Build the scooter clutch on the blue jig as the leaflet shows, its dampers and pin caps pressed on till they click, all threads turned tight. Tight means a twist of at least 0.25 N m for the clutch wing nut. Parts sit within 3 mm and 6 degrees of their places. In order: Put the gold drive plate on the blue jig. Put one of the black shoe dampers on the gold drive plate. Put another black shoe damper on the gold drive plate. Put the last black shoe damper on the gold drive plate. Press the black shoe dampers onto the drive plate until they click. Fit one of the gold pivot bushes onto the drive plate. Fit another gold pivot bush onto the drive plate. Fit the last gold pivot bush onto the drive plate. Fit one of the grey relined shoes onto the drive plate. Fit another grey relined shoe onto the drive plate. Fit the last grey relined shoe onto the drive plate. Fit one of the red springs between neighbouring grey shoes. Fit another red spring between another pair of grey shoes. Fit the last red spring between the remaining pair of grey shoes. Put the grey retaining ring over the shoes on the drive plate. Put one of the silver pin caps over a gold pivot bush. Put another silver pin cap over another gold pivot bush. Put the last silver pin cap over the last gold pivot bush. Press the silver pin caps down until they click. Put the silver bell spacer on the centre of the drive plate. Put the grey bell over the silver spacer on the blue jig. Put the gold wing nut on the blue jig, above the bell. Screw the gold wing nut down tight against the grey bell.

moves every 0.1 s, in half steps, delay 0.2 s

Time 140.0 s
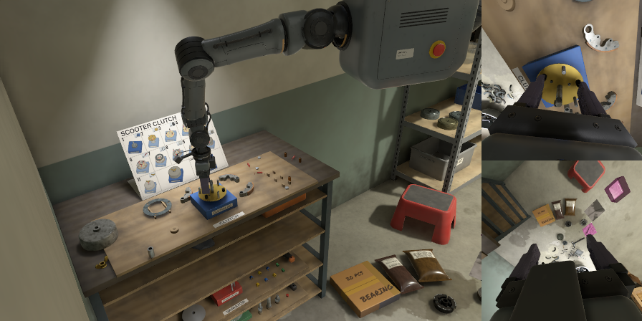C530 R703635662500600500598500521094e726526602 L453695549500600500494500600065e462560510

L572494573
L583516585500500500497
L583522587500500500497
L579524583
L579524583500500500497
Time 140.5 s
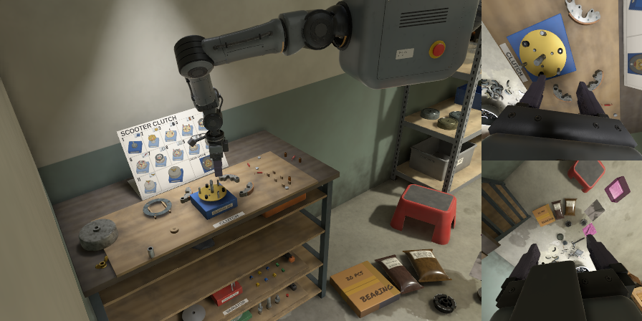C530 R704635662500600500598500521094e726526602 L470690566500600500494500600059e464574511

L581524585
L581524585500500500497
L579524585
L579524583500500502497
L579524583
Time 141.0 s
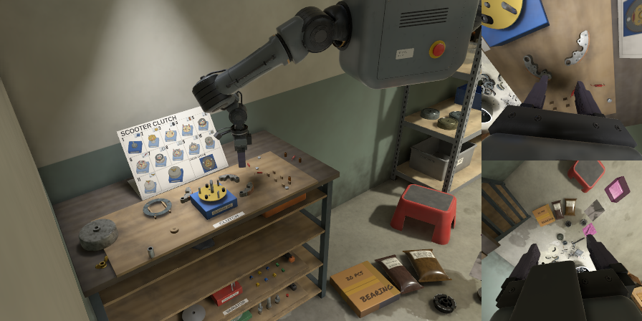C530 R704635662500600500598500521094e726525602 L493697591500600500494500600053e475601525

L581526583500500500497
L579524583
L579524583500500500497
L579524583
L579524583500500502497
